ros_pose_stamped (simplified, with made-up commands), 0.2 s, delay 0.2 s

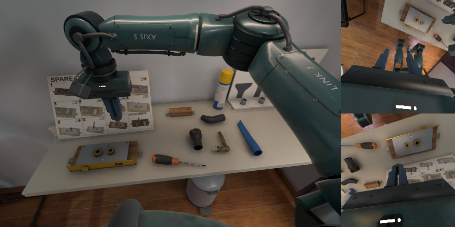R 447 52 168, 0 0 -100, 14 99 0, 6. L 322 222 311, 1 0 -100, 1 -100 0, 48. Base. Head -14 41. Camera 111 -21 441, 73 -19 -66, -25 -97 0
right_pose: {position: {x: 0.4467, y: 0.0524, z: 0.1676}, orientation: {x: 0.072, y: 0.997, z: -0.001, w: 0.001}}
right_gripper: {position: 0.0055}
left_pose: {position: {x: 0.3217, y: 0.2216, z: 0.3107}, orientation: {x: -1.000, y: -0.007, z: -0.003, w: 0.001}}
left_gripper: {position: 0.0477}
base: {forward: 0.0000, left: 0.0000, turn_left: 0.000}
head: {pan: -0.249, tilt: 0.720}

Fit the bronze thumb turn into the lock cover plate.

right_pose: {position: {x: 0.4237, y: 0.0985, z: 0.1051}, orientation: {x: 0.067, y: 0.998, z: -0.002, w: 0.002}}
right_gripper: {position: 0.0005}
left_pose: {position: {x: 0.3215, y: 0.2216, z: 0.3111}, orientation: {x: -1.000, y: -0.007, z: -0.002, w: -0.001}}
